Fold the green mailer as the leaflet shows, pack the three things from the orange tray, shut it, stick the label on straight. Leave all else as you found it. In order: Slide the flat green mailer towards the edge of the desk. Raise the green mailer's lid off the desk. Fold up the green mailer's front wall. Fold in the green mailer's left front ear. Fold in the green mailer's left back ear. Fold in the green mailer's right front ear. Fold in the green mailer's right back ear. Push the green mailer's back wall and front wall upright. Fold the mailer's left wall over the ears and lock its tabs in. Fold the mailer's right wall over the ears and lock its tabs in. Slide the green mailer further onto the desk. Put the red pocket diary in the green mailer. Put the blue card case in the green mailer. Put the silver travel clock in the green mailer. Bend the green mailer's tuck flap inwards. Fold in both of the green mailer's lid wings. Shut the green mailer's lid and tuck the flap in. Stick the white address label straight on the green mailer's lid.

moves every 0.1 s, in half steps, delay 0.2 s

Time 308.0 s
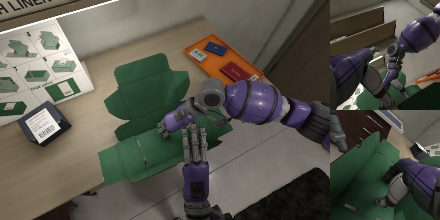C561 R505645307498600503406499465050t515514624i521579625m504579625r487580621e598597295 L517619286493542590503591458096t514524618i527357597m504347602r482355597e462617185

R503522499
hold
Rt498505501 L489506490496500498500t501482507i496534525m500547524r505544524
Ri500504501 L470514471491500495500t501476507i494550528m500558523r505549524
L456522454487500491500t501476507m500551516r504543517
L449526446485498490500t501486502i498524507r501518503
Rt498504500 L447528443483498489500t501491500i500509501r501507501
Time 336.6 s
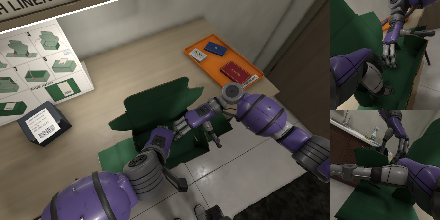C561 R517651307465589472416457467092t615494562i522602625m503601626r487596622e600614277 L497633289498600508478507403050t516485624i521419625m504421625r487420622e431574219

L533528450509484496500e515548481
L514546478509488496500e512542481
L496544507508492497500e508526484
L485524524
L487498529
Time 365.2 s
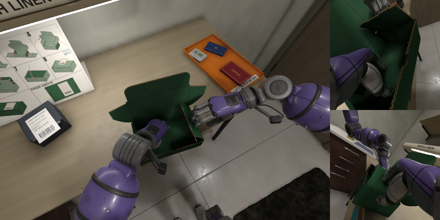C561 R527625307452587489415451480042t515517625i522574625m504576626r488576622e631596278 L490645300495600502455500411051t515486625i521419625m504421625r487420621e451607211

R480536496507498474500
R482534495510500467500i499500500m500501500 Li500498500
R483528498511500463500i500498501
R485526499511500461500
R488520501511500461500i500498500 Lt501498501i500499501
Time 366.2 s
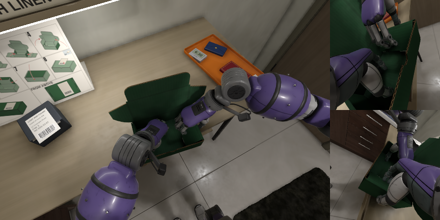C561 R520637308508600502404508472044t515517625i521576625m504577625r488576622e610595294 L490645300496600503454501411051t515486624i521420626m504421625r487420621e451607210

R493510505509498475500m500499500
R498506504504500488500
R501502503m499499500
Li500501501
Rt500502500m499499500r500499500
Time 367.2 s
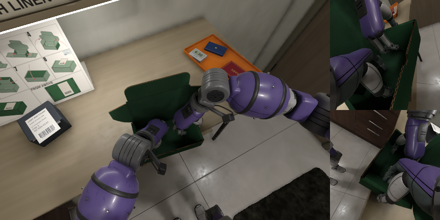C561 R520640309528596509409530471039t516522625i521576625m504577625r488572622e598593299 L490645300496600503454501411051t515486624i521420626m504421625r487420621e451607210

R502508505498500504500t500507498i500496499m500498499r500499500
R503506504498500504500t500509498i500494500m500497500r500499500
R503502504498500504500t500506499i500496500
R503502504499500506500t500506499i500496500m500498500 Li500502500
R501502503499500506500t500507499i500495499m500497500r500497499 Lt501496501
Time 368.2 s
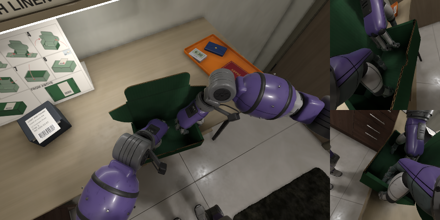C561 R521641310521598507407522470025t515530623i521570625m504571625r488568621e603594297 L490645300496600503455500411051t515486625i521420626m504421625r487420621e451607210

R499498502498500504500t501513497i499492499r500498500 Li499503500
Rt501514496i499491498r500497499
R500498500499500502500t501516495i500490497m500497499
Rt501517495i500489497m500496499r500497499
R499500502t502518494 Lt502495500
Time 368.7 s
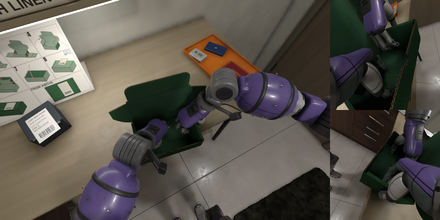C561 R521641310519598506407519470023t515531624i521569625m504570624r488567621e604594297 L490645300495600503454500411051t515486624i521421625m504421625r487420621e451607211

Rt502519493i500489497m500496499
Rt502520493i500488497 Li500502501
Rt502521492m500496499r500497500
Rt502522492i499488497m500495499
Rt502524491i499487496
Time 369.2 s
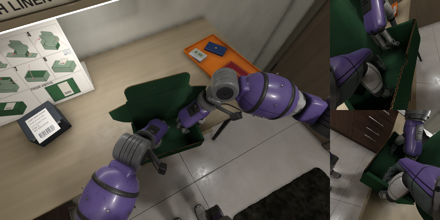C561 R521641310518598506407519470021t515532624i521567625m504568624r487566621e604594296 L490645300496600503454501411051t515486624i521421625m504421625r487420621e451607211

Rt502525490r501496499
R497498501t503526490i500486496m500495499 Lt502494500
Rt503527489 Li501502500
Rt503528489i499486496r500496499
Rt503528488i499486496
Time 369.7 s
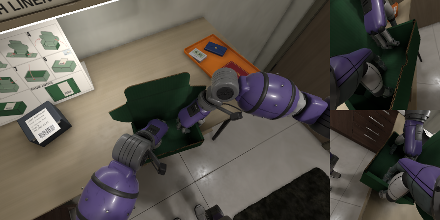C561 R521641310518598506407519470019t516533624i521566625m504567624r488565621e604594296 L490645300496600503454501411051t515486624i521421626m504421625r487420621e451607210

Rt503528487i499486495m500496498r500496499
Rt503530486i500484495m500494498
Rt503531486r500496499 Li500501499
Ri499485494m500495499r500496499
Rt503528486i499485494m500495499r500498500 Li500498500
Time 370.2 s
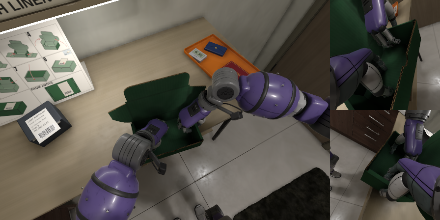C561 R522641310519598506407519470008t516538622i521561624m504562623r488561620e604594296 L490645300496600503455501411049t515485624i521423625m504421625r487420621e451607210

Rt504528485i499483493m500494498 Lt503496500
R498496499t504529485i499482493m500493498r500497499 Li500497501
R500498500t504531484i499481493r500496499 Lt503498500
R502498501t504532483i499480492m500493498 Li500496501
R504498502i499479491m500492497 Lt503499500
R504498502t504532482r501495498 Lt502500500i501496500
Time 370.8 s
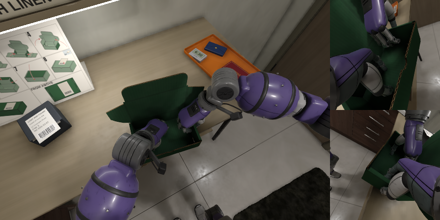C561 R522641310518598506407519470004t515541622i521560624m504561623r487560621e604594296 L490645300495600503455500411046t515483624i521423625m504421625r487420621e451607210

R504498502 Lt502501500
Lt502502500i500496500
L500518496t501503501i500496501
Lt501504501
Li500495501
Rt503529485 Lt501505501
R503500504t501514495i498491497m500497499r500498499 Lt501506501
Rt500499500i500501500m500501500r500501500 Li500494501
Lt500507501
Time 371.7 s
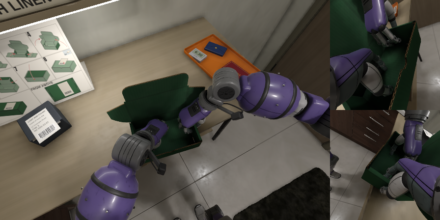C561 R522641310518598506406519470004t516541623i524560625m504561624r488560621e605594296 L490645300496600503454501411046t516482624i521422625m504421625r487420621e451607210

Rt500498500i501501500m500502500r500502500 Lt500508501i500493500
Rt500498500i500501500m500502500r500502500 Lt500508501
Rt500496500i500503500m500503500r500504500 Lt500509501
R502502501t499486501i500510500m500511501r500510500
Rt499485501i499513500m500514501r500511501 Lt501509500i500499500
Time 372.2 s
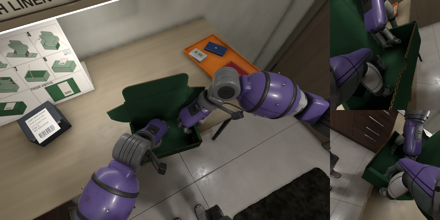C561 R522640310518598506407519470010t516539623i524564625m504564624r488563621e605594296 L490645300496600503454501411049t515483624i521417625m504421625r487420621e451607210

Rt499487501i497510500m500510501r500507501 Lt501510500i500501500
Ri497502500m500502500r500502500
Ri498496500m500496500 Li500502500
Rt500498500 Lt501510500i500503500
Rt500499500
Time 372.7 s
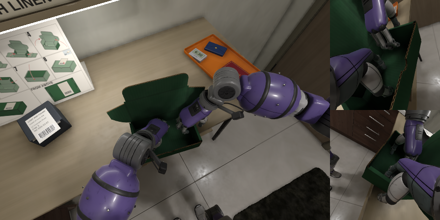C561 R523641311518598506407519470038t515523624i521576625m504576625r488573621e605594296 L490645300496600503454501411051t515484624i521417625m504421625r487420621e452607211

Li500501500
R499494502498500508500 Lt500498500i500503500m500501500
R500486504495500518500 Lt500490500i500505500m500502500
R503482506492500523500 Lt501484499i500509500m500504499
R505482507491500525500 Lt501483498
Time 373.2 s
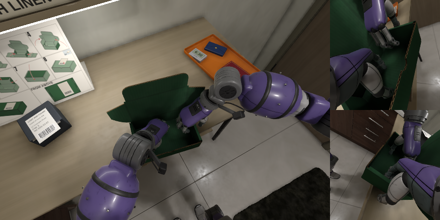C561 R522640311515599505406516470036t515522624i521572625m504573625r488573621e606594296 L490645300496600503455501411054t515487624i521416625m504421625r487420621e452607210

R503488506492500519500 Lt501486498
R502494505 Lt501495499m500499500
Lt499510502i500504500m500499501r500503500
Lt499513502i500501500m500496501r500500501
Lt499515502
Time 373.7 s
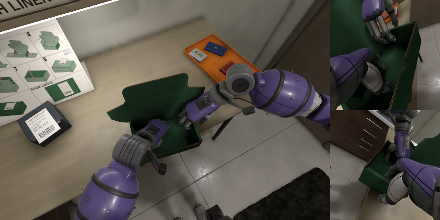C561 R523636312500600500405500469036t515522624i521572625m504573625r488573621e612594294 L491645300497600504455502411036t516473623i521420625m504424624r487420621e451607210

Lt499517502r500499500
R498500499 Lt499518502
R495482497 Lt499518501
R488458496500502500500 Lt500517501
R493446496 Lt500515500
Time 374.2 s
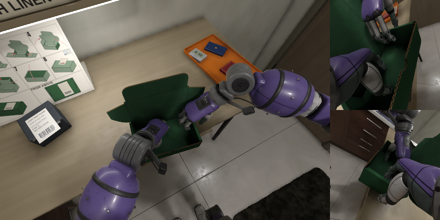C561 R523636311500600500405500469036t515522624i521572625m504573625r488573621e612594294 L491645300496600503455501411046t515481624i521421625m504421625r487420621e452607210

R505452496500502500500 Li500501501
R520470501
R531490510 Lt501506500
R525508509 Lt501501500
R513518505 Lt501498500
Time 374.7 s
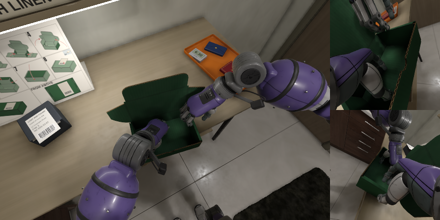C561 R524625311500600500404500471036t515522624i521572625m504573625r488573621e613590296 L490645300496600504454502411060t514495624i521420626m504421625r487420621e452607210

R502522501 Lt501496500
R499522502 Lt501494501
R499526502 Lt501492501
R501534503 Lt502491501
R504534502i500503501 Lt502490500i501503499
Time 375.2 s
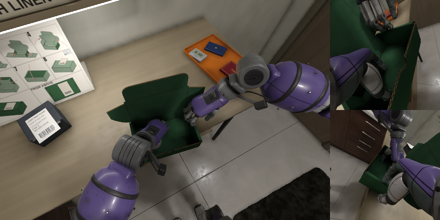C561 R526628312498600500404498471034t515522624i521571625m504572625r488573621e616590294 L490645300496600504454502411059t514494624i521419626m504421625r487420621e451607210

Rm500502501 Lt502489500i501504499
R505532503i500505502 Lt502488499
Rm501503502 Lt502487499i500505500
R505526503i500506502m501504502 Lt502486499i500506500
R505520503 Lt502487499
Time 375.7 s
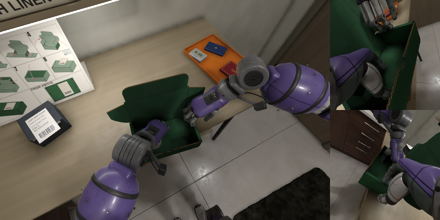C561 R526629311496600499404496471033t515522624i521569624m504570624r488573621e616591294 L490645299496600503455500411057t514491625i521418625m504421625r487420621e451607210

R504514502i499507502m500504502 L496518500i500506500
R504510502i499507502m500504502 L489516499t502489499i500507500
R496508512501498494500i499507502 L486516497499502502500
R490508524501496494500 L483514498499502502500
R481508540502494496500i500499500m499502502 L481514506t500497500
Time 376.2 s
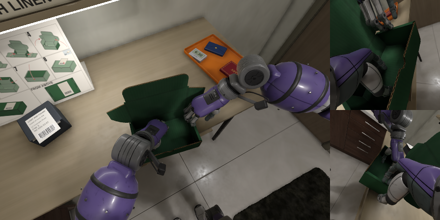C561 R527628312498600499404498471037t515522624i521573626m504574625r488573621e616591294 L490645300496600503454501411047t516482624i522419625m504421625r487420621e451607210

R476508551501492498500i501496499m499501502 L480514517497498501500t499500501
R472502558501492498500i501495499m499498500 L476514528496494503500t498502501i499504500
R470500561501492498500 L474514536498492504500t496503501
R469502563501490498500m500498498 L473514542499490502500t496505501i499500500
R468504565500490500500m500498498 L471514546497490501500t496506501i499499500r500499500
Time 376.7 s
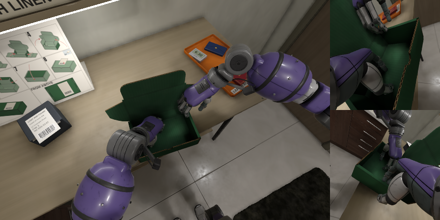C561 R521629323500600500407500464038t515521624i521574626m504575627r488573621e607590298 L486645304496600503456501410041t518478624i521425625m504421625r488421621e451606212

R469504563500490500500i499497499m500498498 L470514550497490501500t495507501i500497500
R472504558500492500500m500498499 L468514549499490502500t495507500i500497500
R476504551501494498500 L469514547499490502500t495508500i500496500
R481504540501494498500 L471514543500490500500t495509500i500496501
R489494526 L476514537500492500500i500495501r499499500
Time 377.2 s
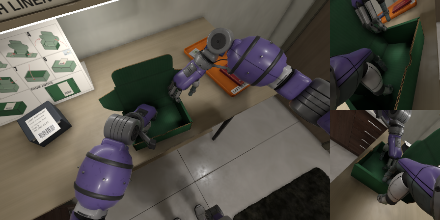C561 R513629338499600499410499456036t515521624i521573625m504573625r488573621e590586304 L480645316495600502464500407044t516481624i521424625m504421625r488421621e453604221

R496482512m501497500 L480514530500492500500t499508501i500494501r498498500
R503474499 L484502518
R507474488i501500500m500500501 L490484506i501492501
R510476481i501501500 L499454497t501504500
R510476476e529496501 L506424489t502497500i501500500
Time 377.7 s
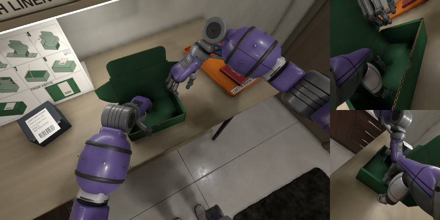C561 R512625342500600500411500455034t515521624i520571625m505571625r488573621e584582306 L475645323495600502469500405054t512489625i521420626m504421625r487420621e456603227

R509484482m500501500 L508410484t503496499i500503499r500501500
L508410484t502496500r501501500
L506438489
L502472496t500499500
hold
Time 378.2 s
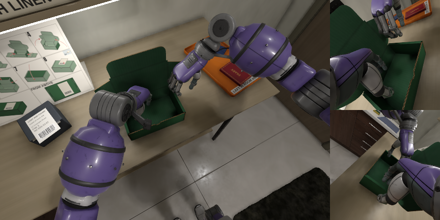C561 R514620338500600500411500455035t515521624i521572625m504572625r488573621e589582306 L477624320495600503469501405051t515487625i521420625m504421625r487420621e451598228

hold
R511502501500498500500t500498500i500502500m500501500r500501500 L474502477
R523502503500496500500t500493500i500507500m500507500r500507500 L447504454501502498500
R534502504500496500500t500487500i500513500m500512500r500512500 L430504440
R537504506500496500500t500484500i500516500m500517500r500516500 L429502438502504496500
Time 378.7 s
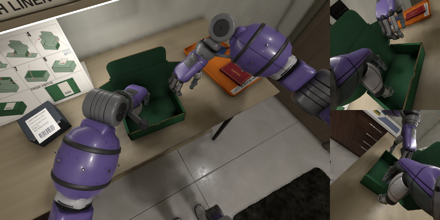C561 R515621338500600500411500454037t515521624i521573625m504573625r488574621e590582306 L474623317495600502469501405051t515486624i521420625m504421625r488420621e450597227

R541506508500494500500t500482500i500517500m500518500r500517500 L429502438502504496500
R542506506500494500500t500482500i500517501m500518500r500517500 L429502438502504496500
R540506505500494500500t500486500i499510501m500514500r500511500 L429502438
R540506505500494500500t500492499i499506499r500508500 L428502435502502496500
R541508503498492499500i500502499 L427502437502504496500
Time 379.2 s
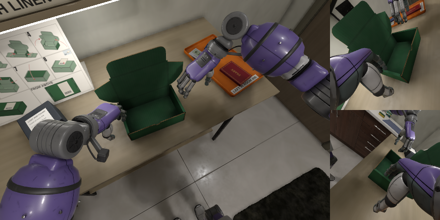C561 R525621340500600500414500450088t515495625i522599626m504598626r488598622e596582305 L455623301498600505466504406051t515486624i521420625m504421625r488420621e439595208

R541512503498492499500i500503499 L428502440
R539514503500490500500 L427502437499502497500
R539514503500490500500 L429502438502502496500
R539512503501490498500 L427500437502504496500
R539512503501492498500 L431502439502504496500
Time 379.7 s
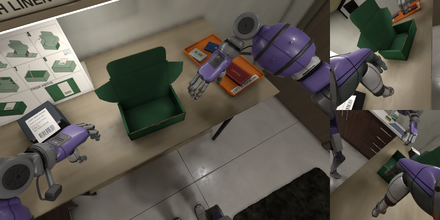C561 R536624341499600500418500443096t515491624i521601626m504604626r488603622e602582304 L436623285501600506464506407051t515486624i521420625m504421625r488420621e433589190

R537512503500492500500 L435502443
R532512503498494499500 L443502450501502498500
R517506502498496499500 L464500470
R506502501
hold
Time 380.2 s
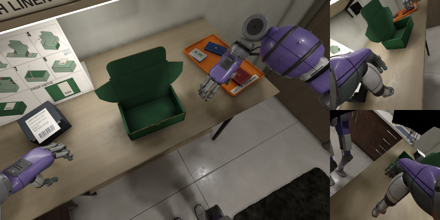C561 R545626342500600500422500438096t515491624i521601626m504604626r488603622e606582303 L420623270503600508462509408051t515486624i521420625m504421625r488420621e431582177

hold
hold
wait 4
B501499500
B502495500
B505489500
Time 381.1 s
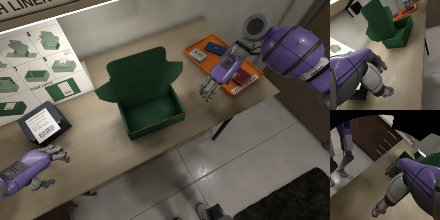C561 R545626342500600500422500437096t515491624i521601626m504604626r488603622e606582303 L419623270503600508462509408051t515486624i521420625m504421625r488420621e430581176

B507482500
L504498502 B510477500
B511472500
R502502501 B513469501
B514466501
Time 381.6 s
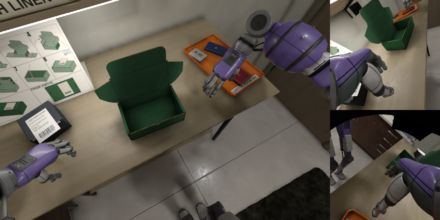C561 R550626347500600500422500437096t515491624i521601626m504604626r488603622e611582309 L424623275503600508462509408051t515486624i521420625m504421625r488420621e435581182

B515464500
B516462500
B516462500
B515464501
B514467501
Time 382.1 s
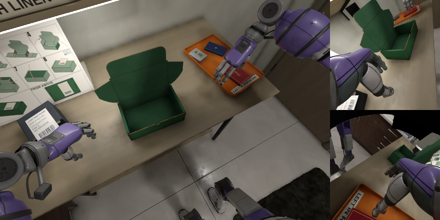C561 R562627362500600500422500437096t515491624i521601626m504604626r488603622e623582323 L436623290503600508462509408051t515486624i521420625m504421625r488420621e448581196

B512471500
B511475500
B509479500
B506485500
B503491500
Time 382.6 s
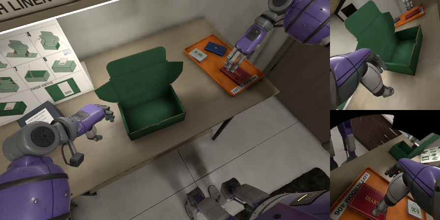C561 R574627376500600500422500437096t515491624i521601626m504604626r488603622e635582337 L448623304503600508462508408051t515486624i521420625m504421625r488420621e459581210

hold
hold
hold
hold
hold
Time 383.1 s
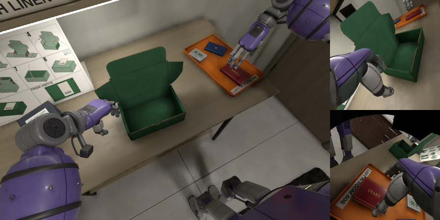C561 R577627379500600500422500437096t515491624i521601626m504604626r488603622e638582341 L451623307503600508462509408051t515486624i521420625m504421625r488420621e463581213

R500528500500502500500
R496556498500504500500
R496568498500504500500
R496560500
R498552499
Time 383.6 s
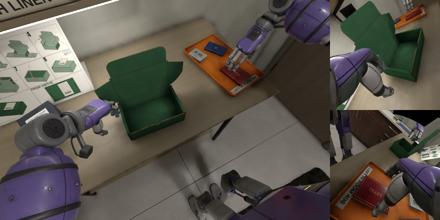C561 R576632379500600499421500438096t515491624i521601626m504604626r488603622e637584340 L451623307503600508462509408051t515486624i521420625m504421625r488420621e463581213

R500540500
R500520500
R500508500
hold
hold
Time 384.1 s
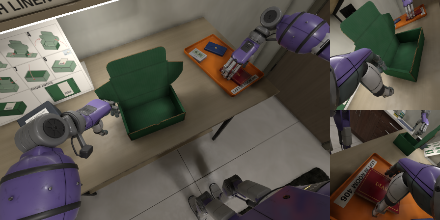C561 R576644379500600500421500439096t515491624i521601626m504604626r488603622e635588338 L451623307503600508462509408051t515486624i521420625m504421625r488420621e463581213

hold
hold
R500498500
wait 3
Rt500508501i500497500m500495500r500494500
Rt500513501i500492500m500490500r500489500
Rt500513500i500492499m500489499r500488500
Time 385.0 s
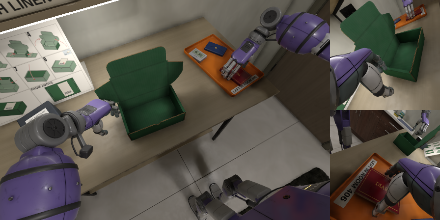C561 R576644379500600500421500439096t515491624i521601626m504604626r488603622e635588338 L451623307503600508462509408051t515486624i521420625m504421625r488420621e463581213

Rt500508500m500489500r500495500
Rt500497500i500507499m500495500r499500500
Rt500506500i500500501m500499500r500499500
Rt500515501i500494501m500498500r500498500
Rt500525500i500486501m500497500r500497500
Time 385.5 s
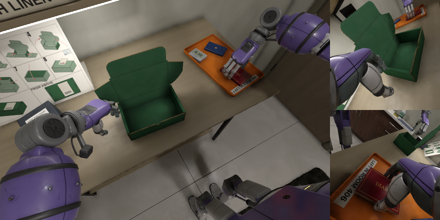C561 R576644379500600500421500439078t515500624i521595625m504592625r488593621e635588338 L451623307503600508462509408051t515486624i521420625m504421625r488420621e463581213

R500488500t500522499i500489500m500493499r500496500
R500470500
R500450500m500492500
R500438500r500495501
R500444500
